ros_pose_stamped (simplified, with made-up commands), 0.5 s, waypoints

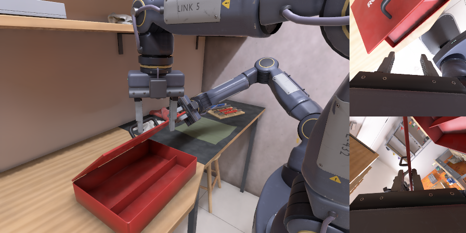R 501 32 204, 0 100 0, -67 0 -74, 18. L 399 250 283, 1 0 -100, -71 -71 -1, 60. Base. Camera 140 563 471, 51 -77 -38, -83 -56 2
right_pose: {position: {x: 0.5007, y: 0.0316, z: 0.2040}, orientation: {x: -0.659, y: 0.256, z: 0.256, w: 0.659}}
right_gripper: {position: 0.0179}
left_pose: {position: {x: 0.3985, y: 0.2496, z: 0.2827}, orientation: {x: -0.924, y: 0.383, z: -0.002, w: 0.002}}
left_gripper: {position: 0.0596}
base: {forward: 0.0000, left: 0.0000, turn_left: 0.000}

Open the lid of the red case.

right_pose: {position: {x: 0.5453, y: 0.0316, z: 0.2384}, orientation: {x: -0.614, y: 0.351, z: 0.352, w: 0.613}}
right_gripper: {position: 0.0177}
left_pose: {position: {x: 0.3993, y: 0.2493, z: 0.2832}, orientation: {x: -0.924, y: 0.383, z: -0.002, w: 0.002}}
